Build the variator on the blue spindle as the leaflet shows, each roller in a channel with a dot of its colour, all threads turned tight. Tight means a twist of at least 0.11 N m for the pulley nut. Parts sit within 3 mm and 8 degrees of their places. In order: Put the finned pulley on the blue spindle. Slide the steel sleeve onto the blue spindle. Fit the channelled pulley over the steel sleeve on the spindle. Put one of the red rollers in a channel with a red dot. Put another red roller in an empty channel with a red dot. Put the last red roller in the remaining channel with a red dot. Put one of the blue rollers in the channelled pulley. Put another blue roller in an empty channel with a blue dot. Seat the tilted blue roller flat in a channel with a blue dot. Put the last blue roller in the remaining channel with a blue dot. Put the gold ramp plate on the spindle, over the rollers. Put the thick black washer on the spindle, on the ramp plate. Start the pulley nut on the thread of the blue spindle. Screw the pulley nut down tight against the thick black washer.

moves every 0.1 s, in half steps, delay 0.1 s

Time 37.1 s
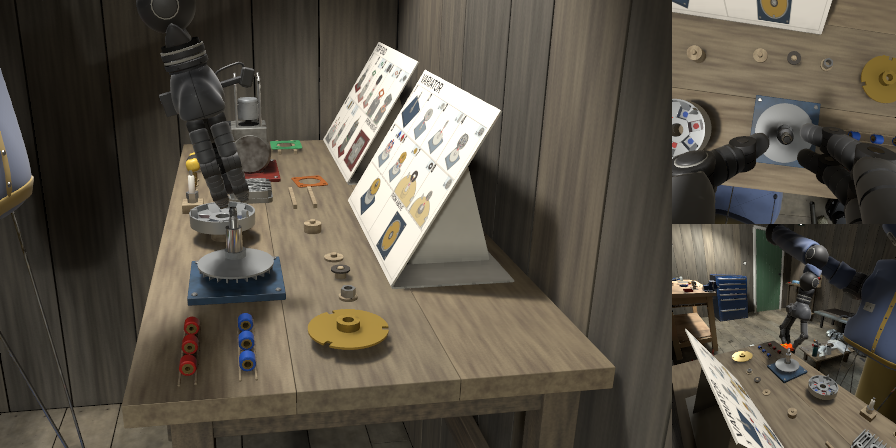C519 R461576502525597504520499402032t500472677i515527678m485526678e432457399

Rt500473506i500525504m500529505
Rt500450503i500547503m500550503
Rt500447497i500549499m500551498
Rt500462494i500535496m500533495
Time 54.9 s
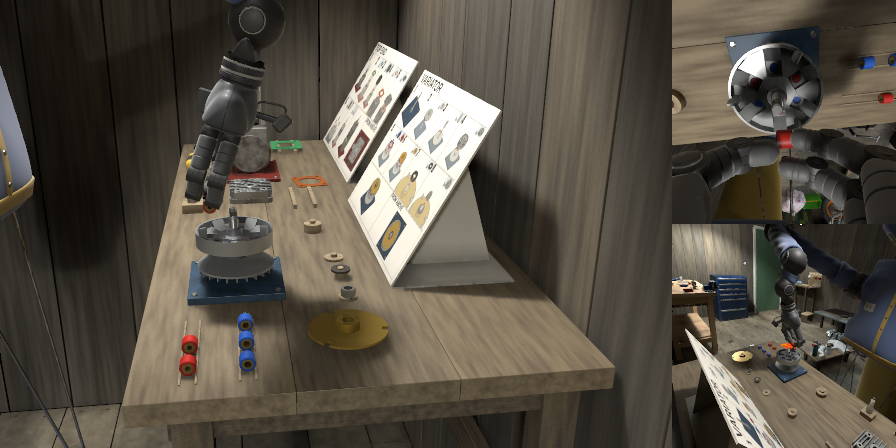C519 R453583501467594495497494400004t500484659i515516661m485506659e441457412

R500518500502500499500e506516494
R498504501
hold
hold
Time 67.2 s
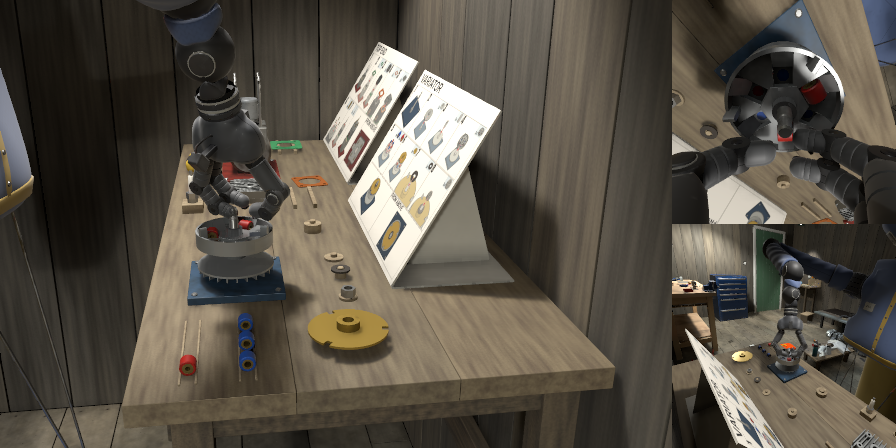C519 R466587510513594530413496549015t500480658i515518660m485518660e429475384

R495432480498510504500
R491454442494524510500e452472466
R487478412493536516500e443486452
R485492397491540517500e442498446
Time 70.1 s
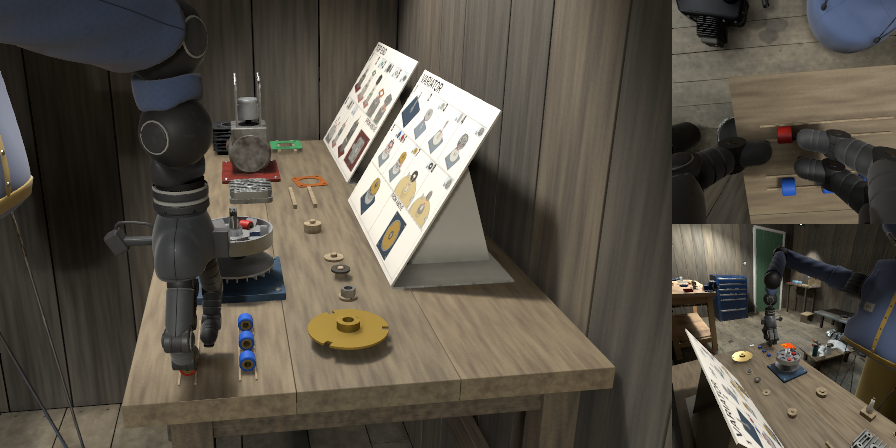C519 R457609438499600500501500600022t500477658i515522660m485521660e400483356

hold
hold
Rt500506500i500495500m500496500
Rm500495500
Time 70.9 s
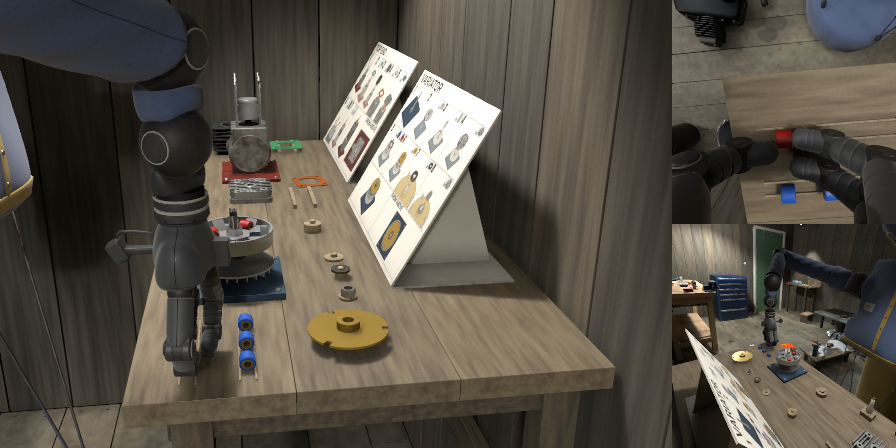C519 R457610438500600500501500600010t500483659i515516661m485515660e400484356

Rt500498500i500500499m500495500
Rm500495500
Rm500495500
Rt500503499i500497499m500500499
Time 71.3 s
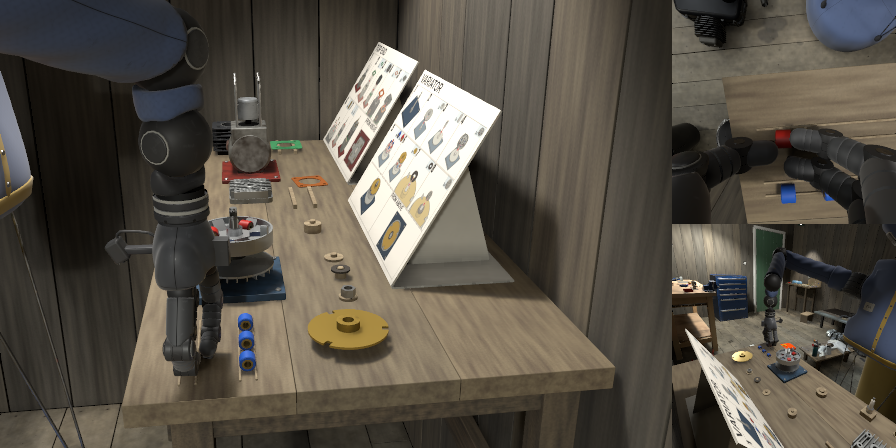C519 R457610438500600500501500600008t500482659i515515660m485509660e400484356

Rt500504499i500496499m500501499
Rt500506500i500495500m500498500
Rt500502499i500499499m500498500
Rt500502498i500497498
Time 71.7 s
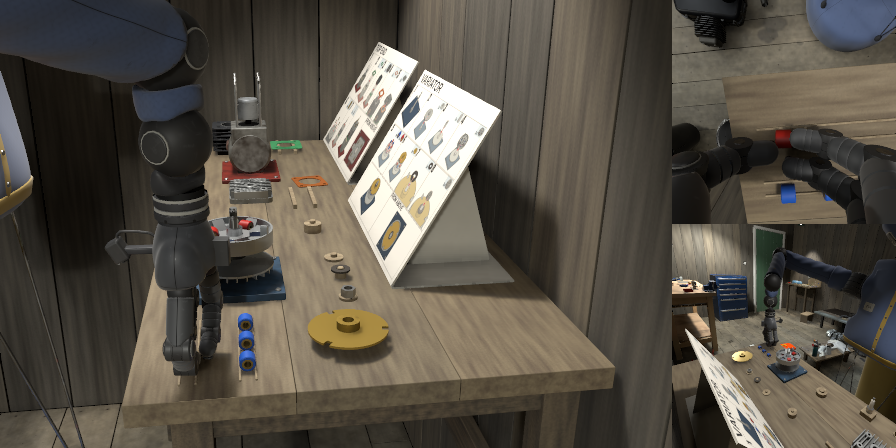C519 R457610438500600500501500600006t500484660i515515661m485508660e400484356

hold
Rt500503499i500495498m500498500
hold
hold
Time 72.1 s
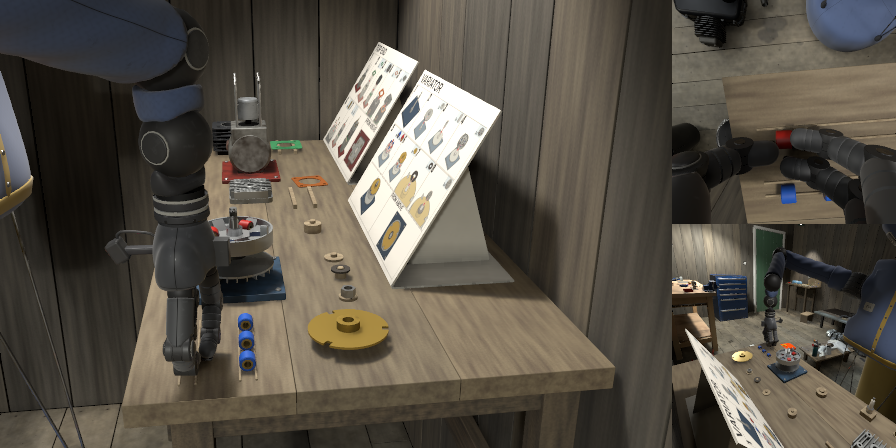C519 R457610438500600500501500600005t500483659i515515661m485506660e400484356

hold
R499476503e491490496
R499450503e481474495
R498422501e472464496
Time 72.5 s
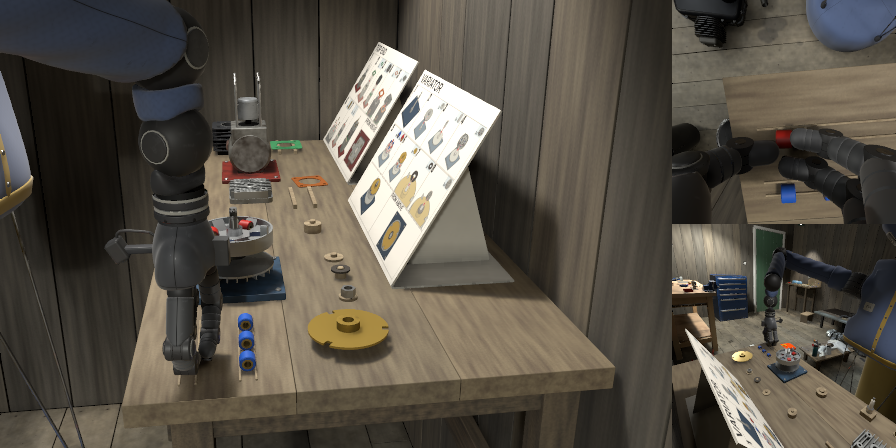C519 R457607438500600500501500600004t500484659i515515661m485505660e399481356

R498406504500500500500e470462497
R500396512500504500500e476456503
R503400524497512499500e492450514
R506416550492526495500e523448535
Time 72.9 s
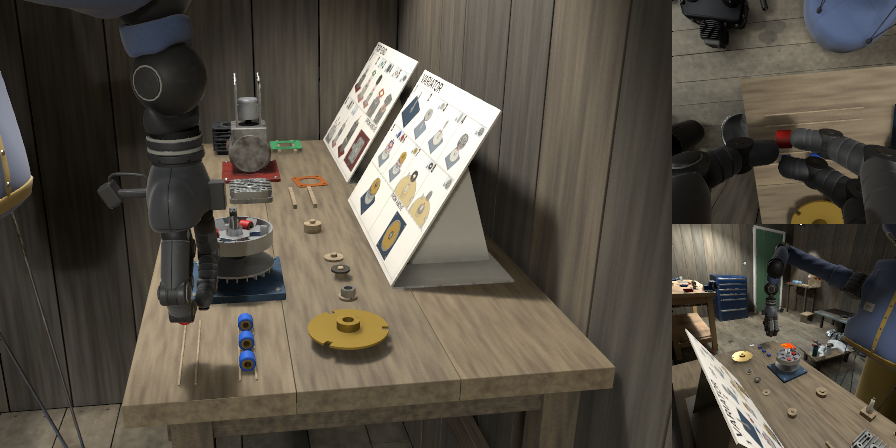C519 R457588439501600500503500600004t500484659i515515661m485505660e394471357

R513436576490540492500e554442559
R516462597489548490500e578446577
R518480604490554487500e589452591
R517492606491556485500e593460598
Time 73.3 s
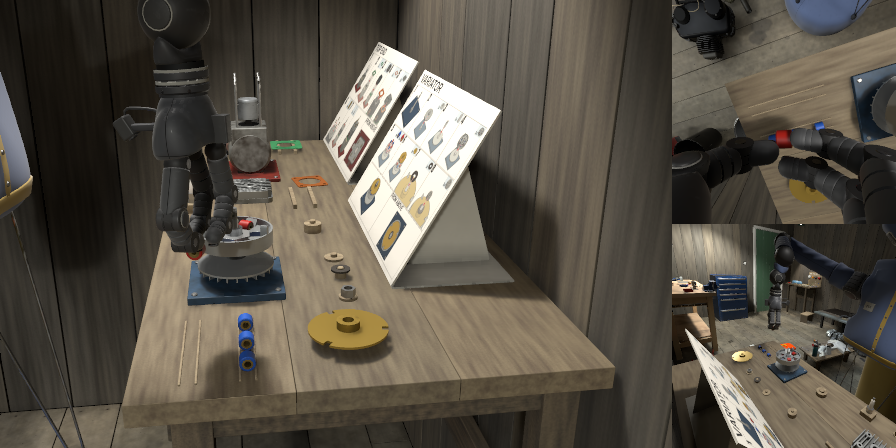C519 R460577455506600492532506595004t500484659i515515661m485505660e410459374

R514496606492556484500e592464608
R515498607493556481500e590468616
R515500607495554480500e586474624
R515498607497554479500e580478629
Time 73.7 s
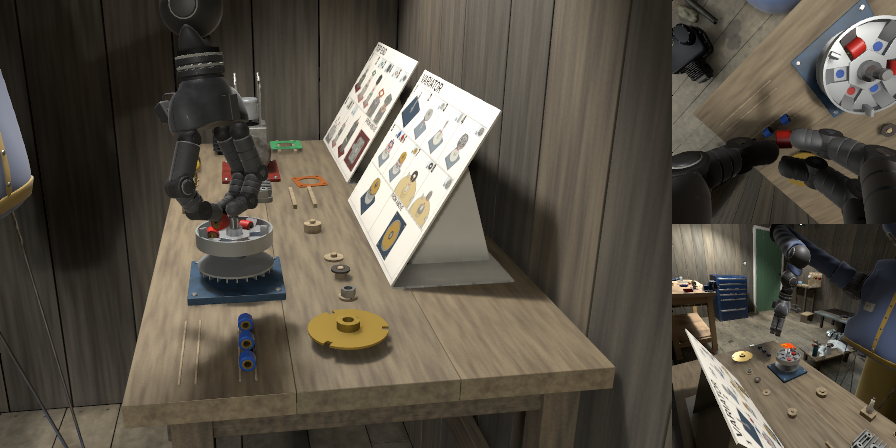C519 R464577476513597482568505574004t500484659i515515661m485505660e429451400

R516504600497552479500e570480628
R511524573499536482500e545476611
R504544537499518491500e521470583
R500544512502508496500e504472554
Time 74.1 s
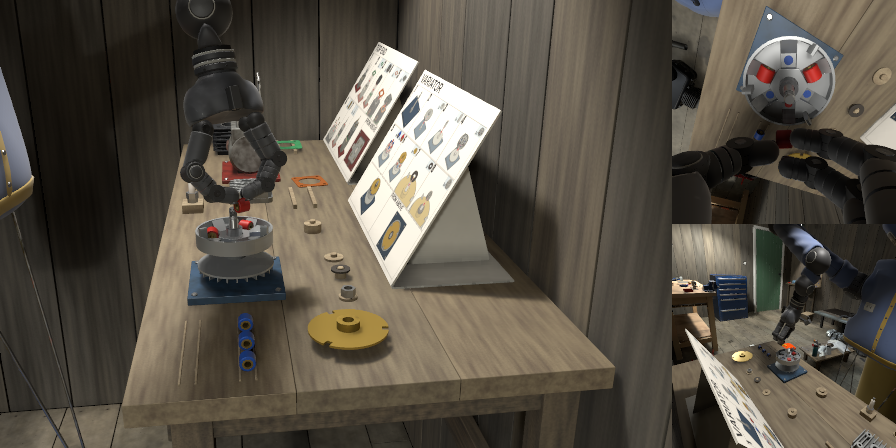C519 R467580493519595474587497550004t500484659i515515661m485505660e439444425

R499534503e504492523
R497516499502500499500e504506502
R498504501
hold
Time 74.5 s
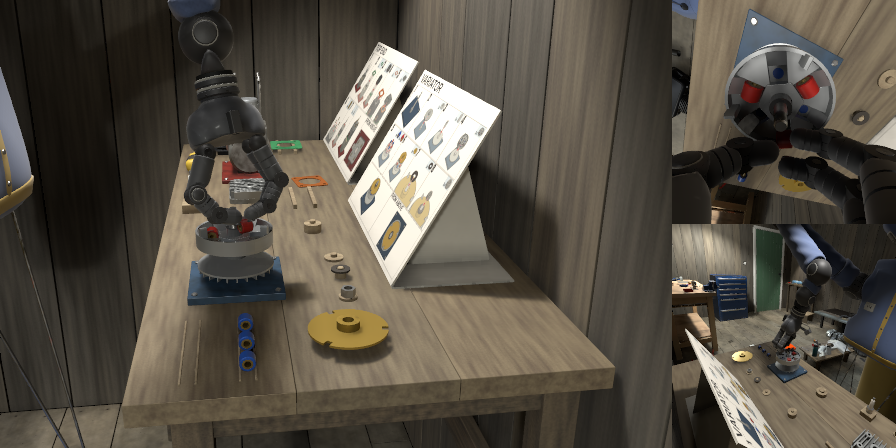C519 R467587494519595474588495548004t500484659i515515661m485505660e440443429

hold
hold
hold
R497508499498496501500
R497516499497492502500
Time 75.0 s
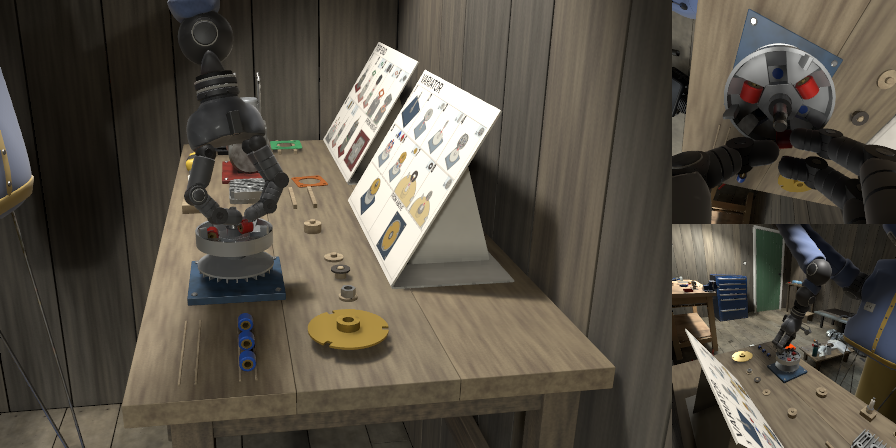C519 R468587494519595474588495548004t500484659i515515661m485505660e440443429

R498516501
R499510503
R497506502
R497504502
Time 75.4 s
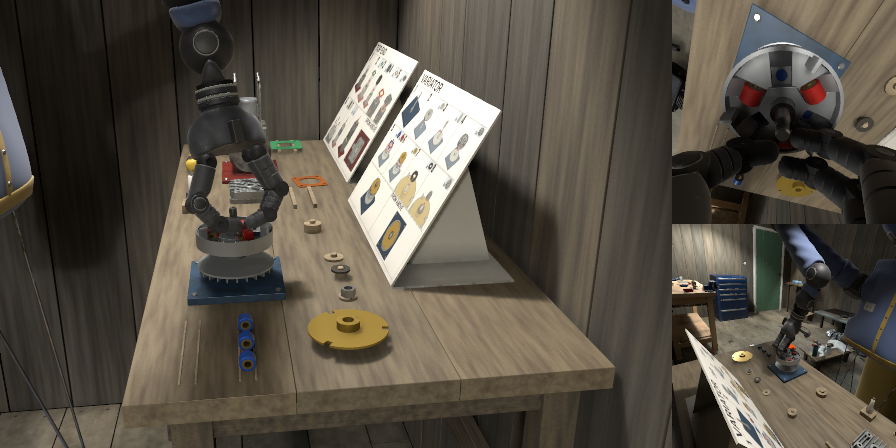C519 R468590494519595474586497551004t500484659i515515661m485505660e442445430

hold
R499500503
hold
hold
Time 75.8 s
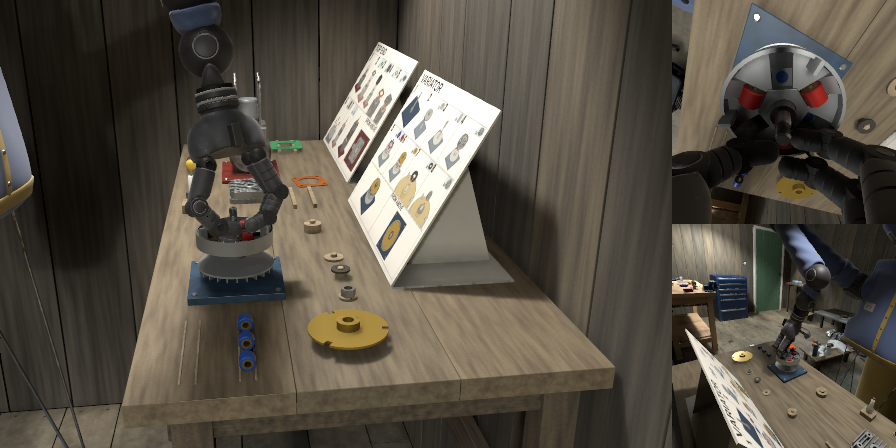C519 R467591494519595474586497551004t500484659i515515661m485505660e442446430

hold
Rt500502499i500498499
Rt500501500i500499500
Rt500498500i500502500m500502500
Rt500497500i500503500m500503500
Rt500495500i500505500m500506500
Rt500498499i500502499m500510500
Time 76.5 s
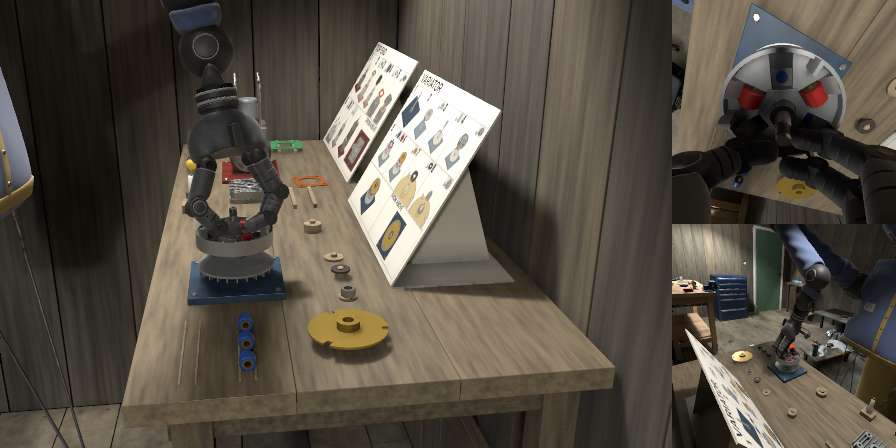C519 R467591494519595474586497551008t500482660i515517661m485507659e442446430

Rt500500499i500500499
hold
R498490501m500503501
R497478502t500501500i500499500
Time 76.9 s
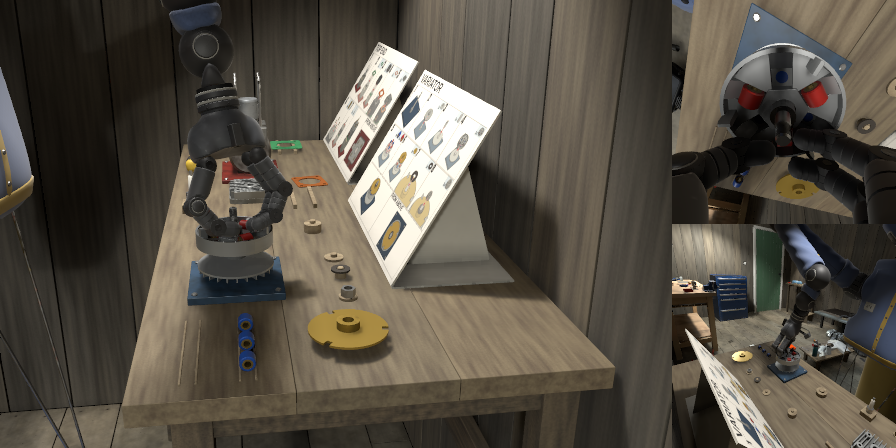C519 R467591494519595474586497551014t500480659i515518660m485516660e442446430

R497456502500498500500t500496500i500503500m500505501
R497430499t500496500m500505500e461458481
R500428477499484505500e441446460
R502452441500462516500i500502500e432466417
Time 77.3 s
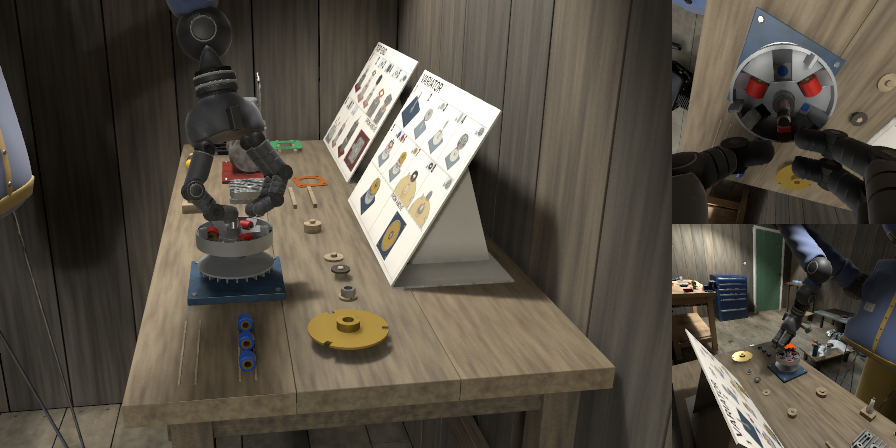C519 R467580493519595474585497552021t500477659i515520660m485521660e434437426

R505480411502444522500e433498379
R508492400503436524500e435520369
R507496403503436521500e433528377
R506496408502436520500e434532386
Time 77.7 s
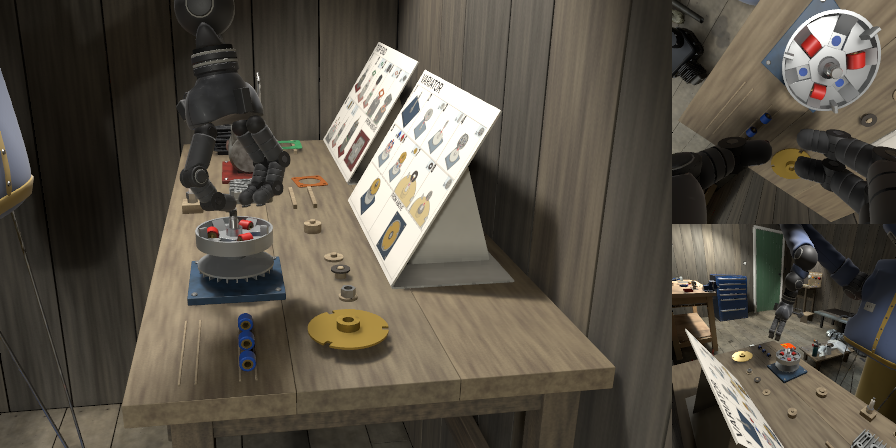C519 R469577475513598483557507582022t500477659i515522660m485522660e420438401

R506496408504434519500e432534394
R505500406506434518500e432536401
R504508402506434515500e434538409
R505526406507436512500e448566410
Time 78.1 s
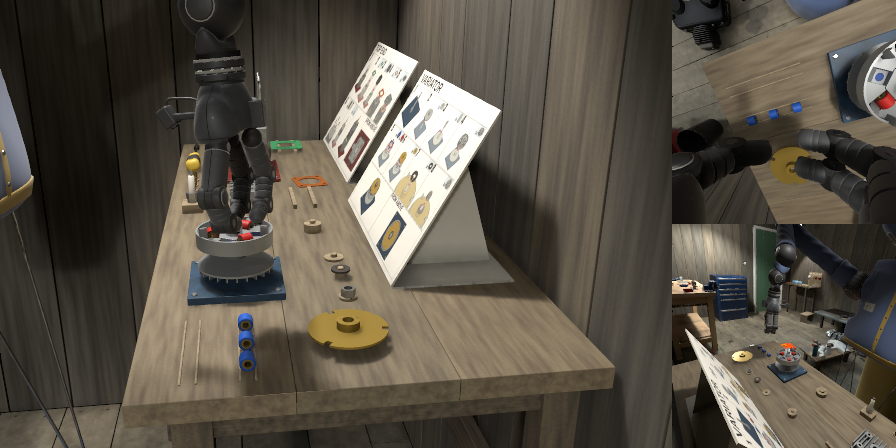C519 R470577455506600492513507599022t500477659i515522660m485522660e405445380

R505548415507442512500e470604406
R505574434505454509500
R504590460503470505500
R501588486500486500500e519568477
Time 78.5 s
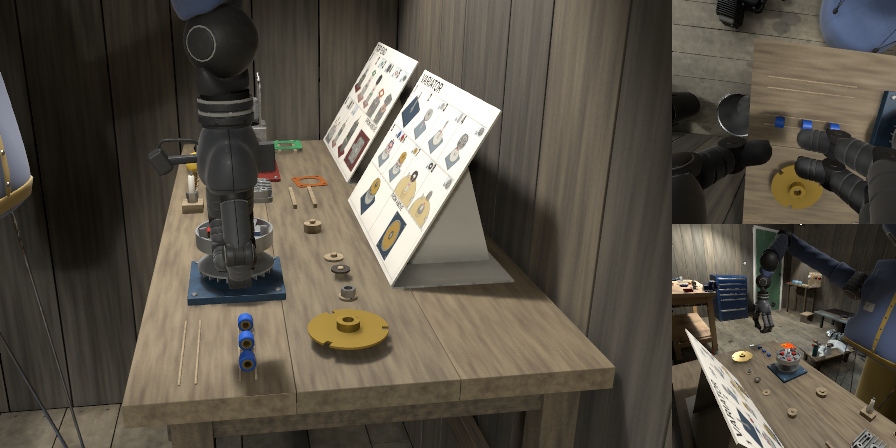C519 R471589439500600500475500597022t500477659i515522660m485522660e403463366

R497574499499496498500e519574477
R497548502e512560481
R497520502e504528491
R498502501
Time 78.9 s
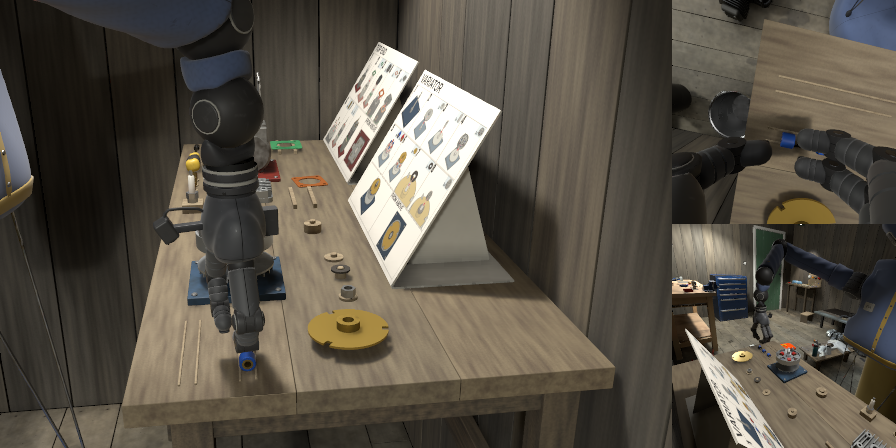C519 R471603438500600500472500596022t500477659i515522660m485522660e405474363

hold
hold
R498510508e504526491
R497524514500502500500e513548490
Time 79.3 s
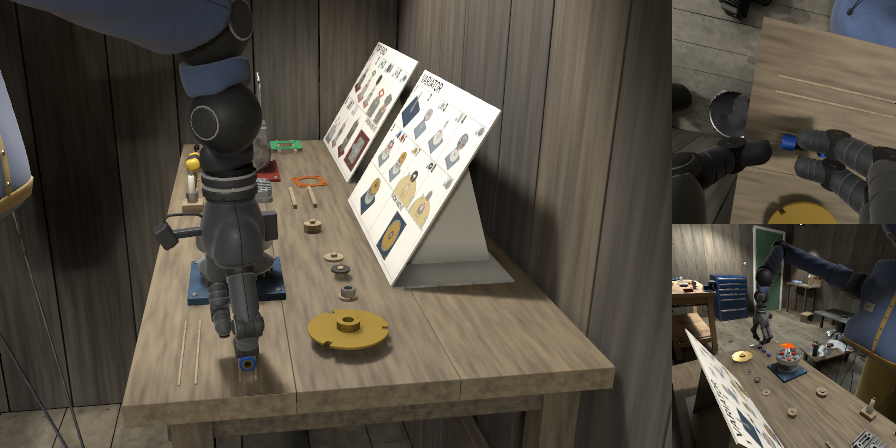C519 R471604438500600500472500596022t500477659i515522660m485522660e406475363

R498530513e514546492
R500524507
R498512504
hold
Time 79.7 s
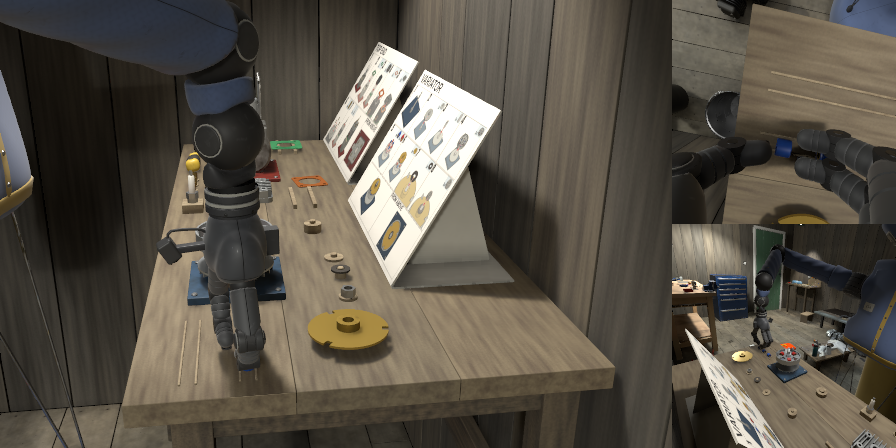C519 R471610440500600500473500596022t500477659i515522660m485522660e408481363

hold
Rt500505500i500495500m500496500
Rt500506500m500495500
Ri500495500m500495500
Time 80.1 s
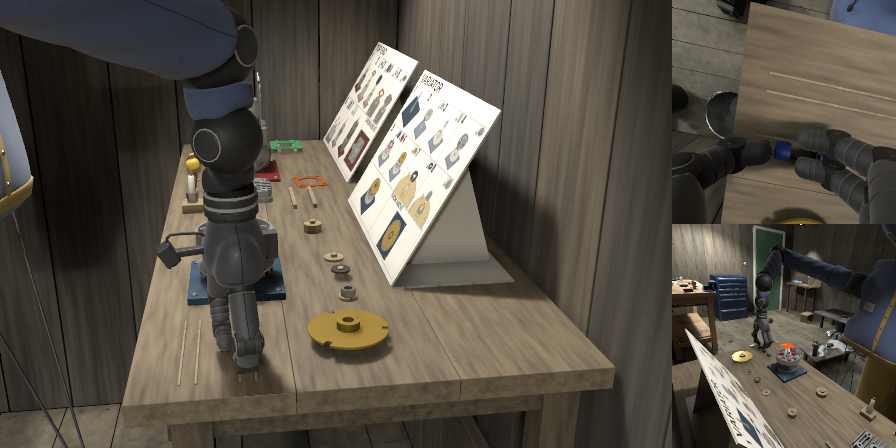C519 R470610440500600500473500596018t500479659i515520660m485520660e408481362

Rt500504500i500495500m500495500
Ri500495500m500495500
Rt500503500i500495500m500495500
Rt500498500i500494500m500500499
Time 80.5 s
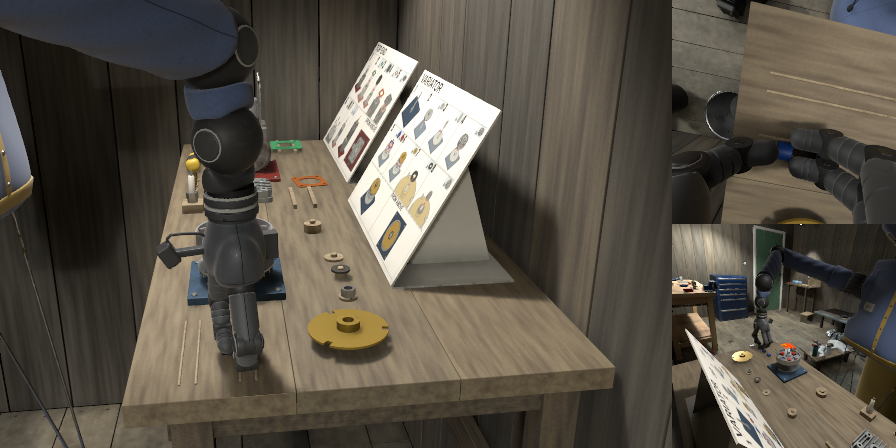C519 R470610440500600500473500596009t500483659i515514660m485515661e408481362

Ri500494499m500500499
Rt500501499i500500499m500498499
Rt500504498i500500499m500497499
hold
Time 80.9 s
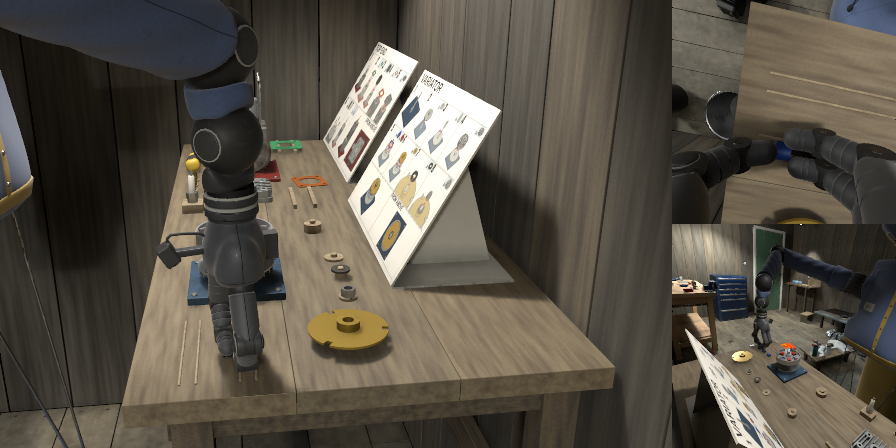C519 R470610440500600500473500596007t500482659i515509660m485515660e408481362

hold
Rm500496499
hold
Rm500496498
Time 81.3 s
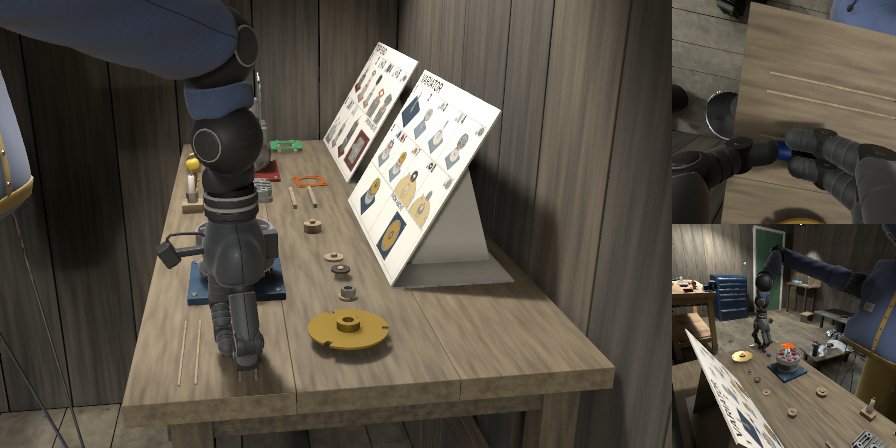C519 R470610440500600500473500596007t500483659i515510659m485515661e408481362

hold
hold
R499474503
R499448503
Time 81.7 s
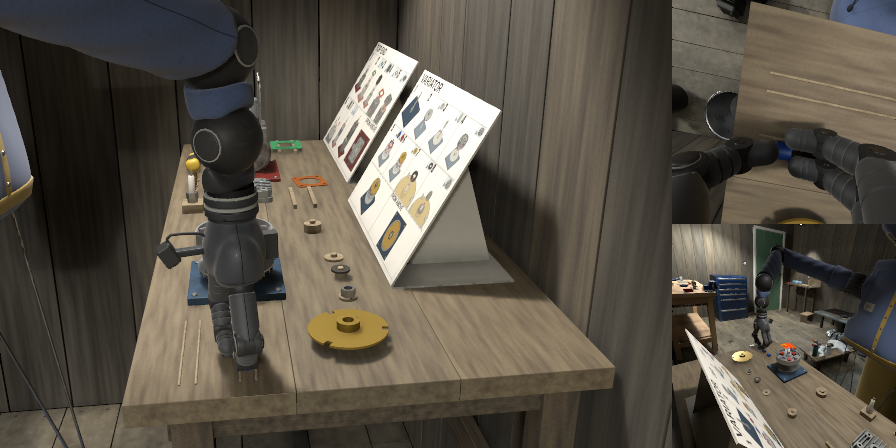C519 R470610440500600500473500596007t500483659i515510659m485515661e408480362

R499420503e477464497
R498404504e474456499
R497394514501504502500e477452504
R492398526502510503500e485456509
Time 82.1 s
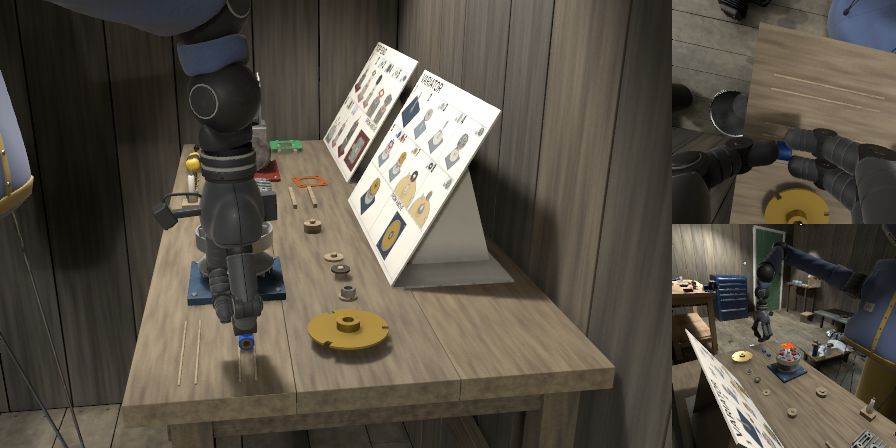C519 R471593440501600500473500596007t500483659i515510659m485515661e403471362

R488416554503522505500e504462519
R483440580504534507500e524474528
R482466599507542508500e538484536
R479484606507546508500e545494536
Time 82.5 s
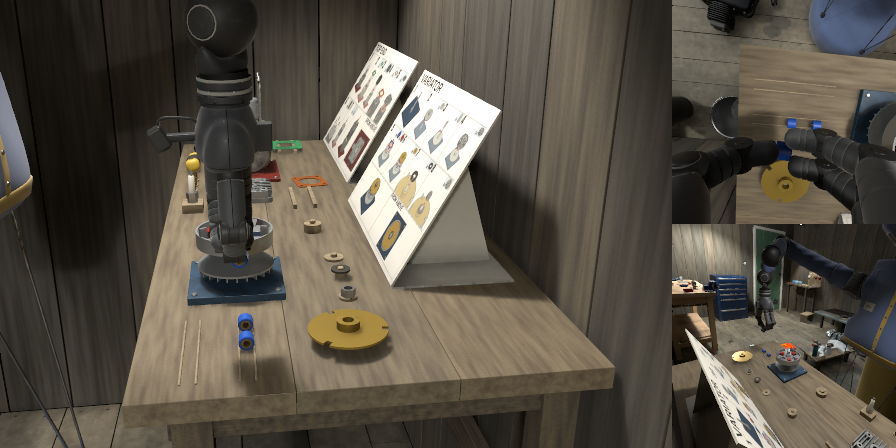C519 R468577452498600503491497600007t500483659i515510659m485515661e406464368

R478494607508548509500e548500537
R478498607508548509500e549506536
R478500607509546511500e549508538
R478500607507546512500
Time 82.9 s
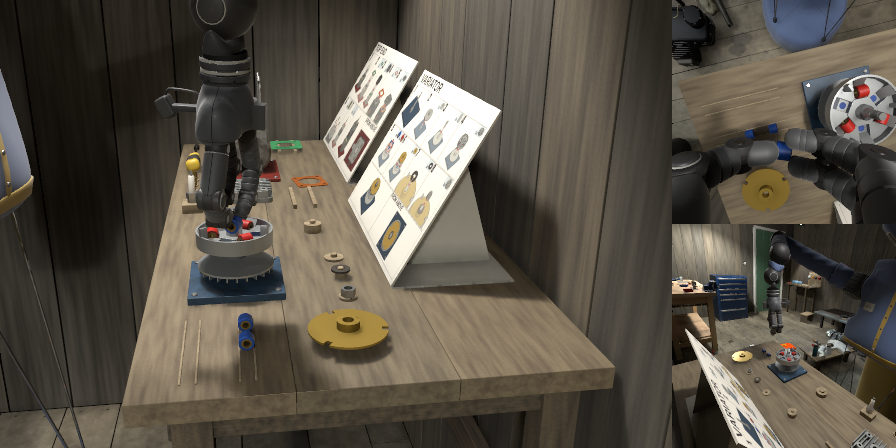C519 R464576474494599508525494597007t500483659i515510659m485515661e417463378

R479500608507548512500
R479498608505548513500
R478500607505546513500e550516545
R477504602504544511500t500502500m500495497e547516544
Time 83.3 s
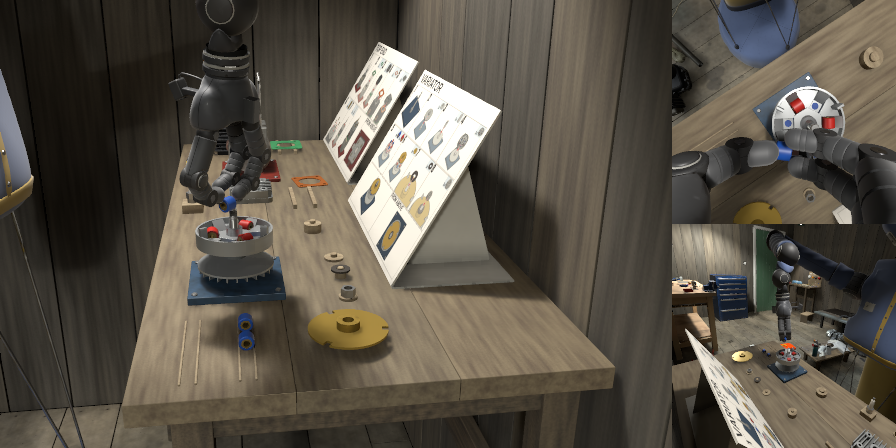C519 R459576496489598514557495582007t500483659i515510659m485515661e429465388

R483524573505532509500e538528533
R491546543503518505500
R496550516
R499536505503502501500
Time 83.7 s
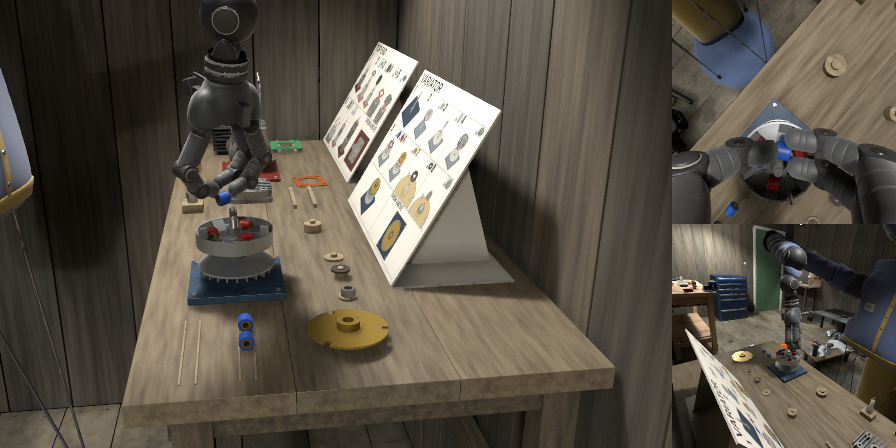C519 R457583509487598517572497569007t500483660i515510659m485514660e436470394

R498518501
hold
hold
hold
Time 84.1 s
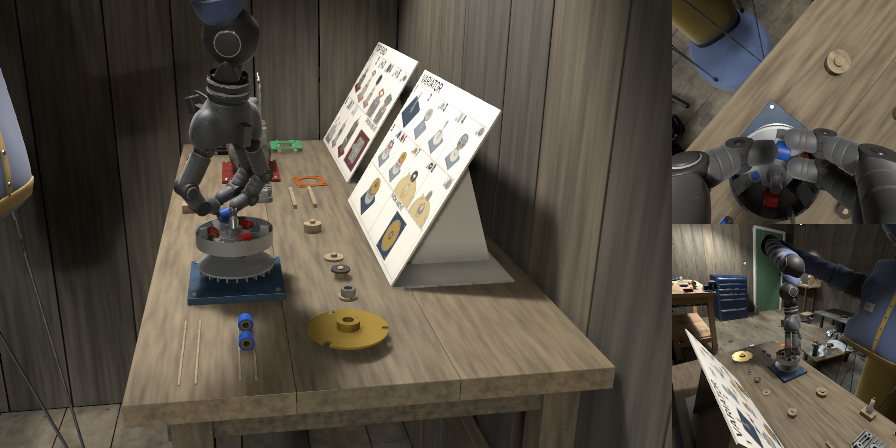C519 R457586509487597518572497569007t500483660i515510659m485514660e436473394

R498508504499496498500
R498518504501492497500
R497516502
R498510501
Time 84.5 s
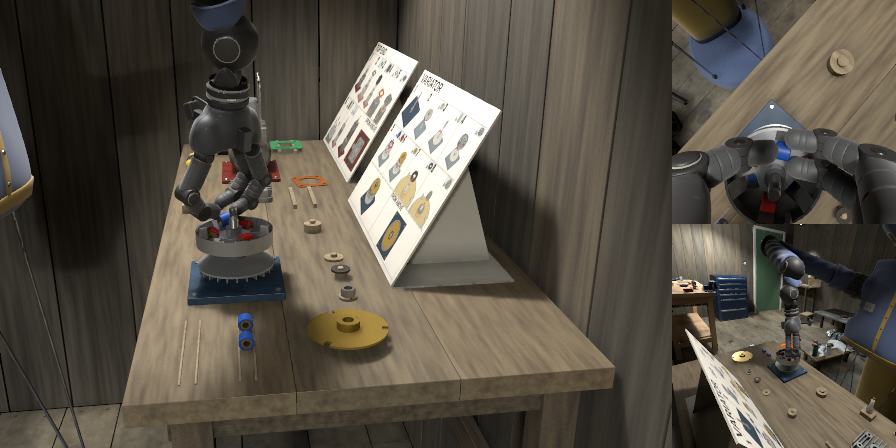C519 R457589509487597518570496572007t500483660i515510659m485514660e437474394

R498504501
R498504504
R498502504
Rt500504497m500497499
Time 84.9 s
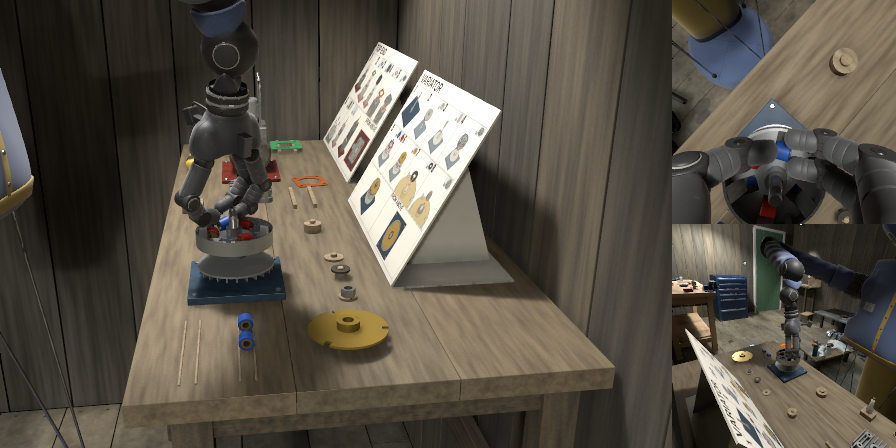C519 R456591509487597518570496572007t500482660i515510659m485514660e438475394

hold
hold
R498490501
R498484501498498501500
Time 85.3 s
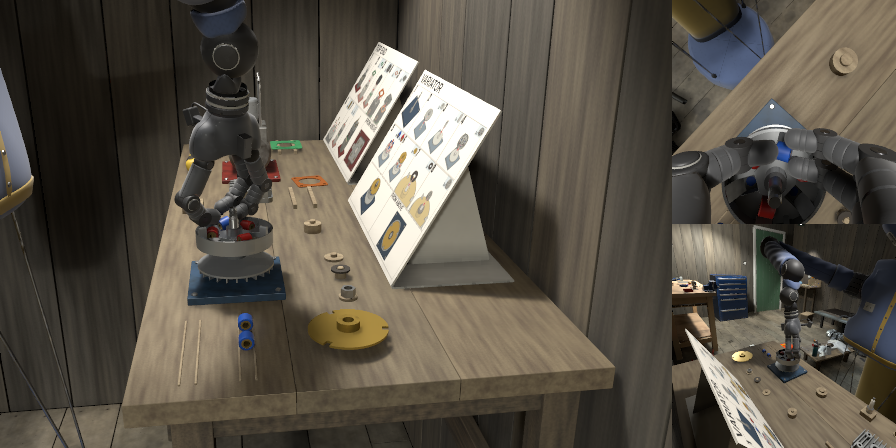C519 R456590509487597518570496572007t500483659i515510659m485515660e438475394

R498478501
R499480503e493486497
R498486501
hold
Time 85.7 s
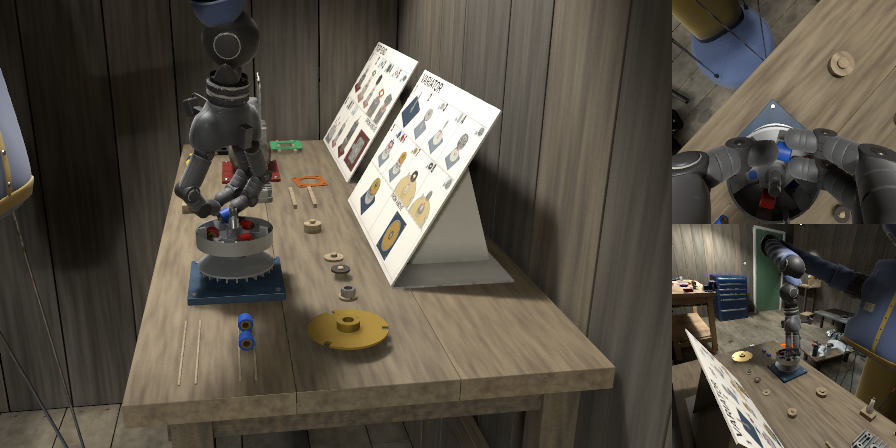C519 R457587509487597518569496572007t500483659i515510659m485515661e437472394

hold
R499498503
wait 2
R499506503500506500500
R500514504500512500500
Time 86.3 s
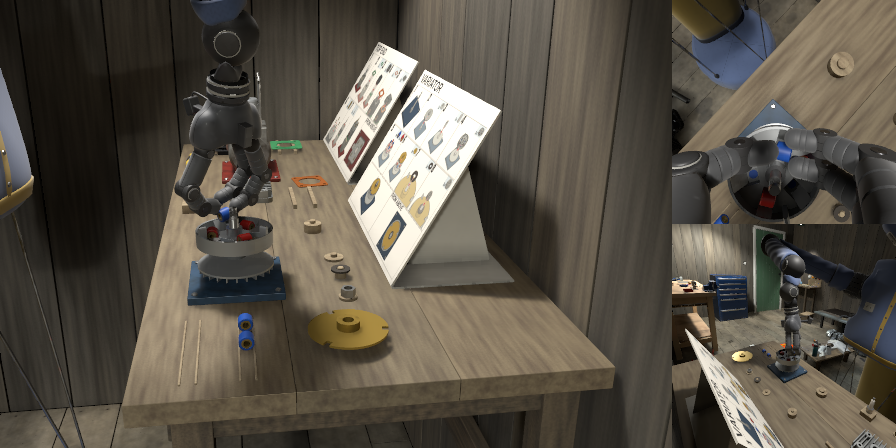C519 R457587509487597518570496571007t500483659i515510659m485515661e437473394

R498516504500510500500
R498510504
R499504503
R499504503
